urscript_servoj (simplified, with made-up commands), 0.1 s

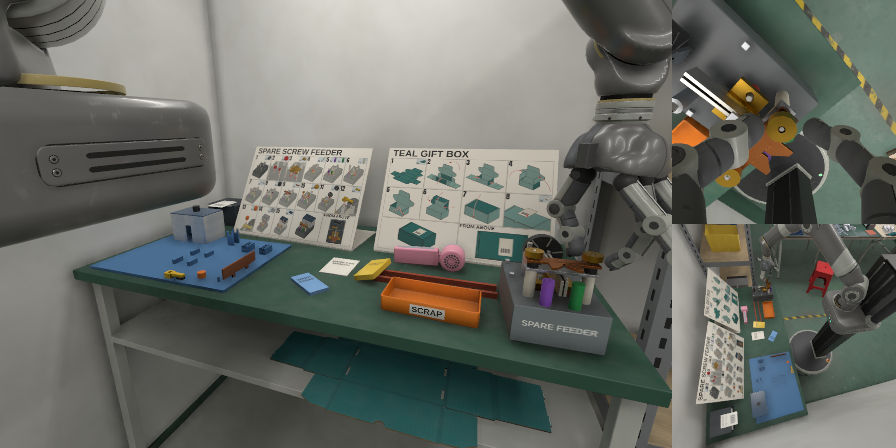R joints 37 51 -16 84 2 55 61, 487 -469 953, 0 -1 -100, -69 -72 0, 31, tips 0 -29 176, 30 122 159, 0 26 178, -30 125 157. Torso joints 871. Base. Camera -99 -325 1130, 87 40 -27, 42 -91 -1
servoj([0.6478, 0.8948, -0.2739, 1.4612, 0.0338, 0.9576, 1.0621])
rq_move(202)
set_thumb([0.000, -0.029, 0.176])
set_index([0.030, 0.122, 0.159])
set_middle([0.000, 0.026, 0.178])
set_ring([-0.030, 0.125, 0.157])
set_torso([0.871])
set_base([0.000, 0.000, 0.0000])

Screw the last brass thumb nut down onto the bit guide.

servoj([0.7317, 0.8854, -0.1533, 1.4535, -0.0811, 0.9523, 0.6471])
rq_move(203)
set_thumb([0.000, -0.028, 0.176])
set_index([0.030, 0.125, 0.157])
set_base([0.000, 0.000, 0.0001])
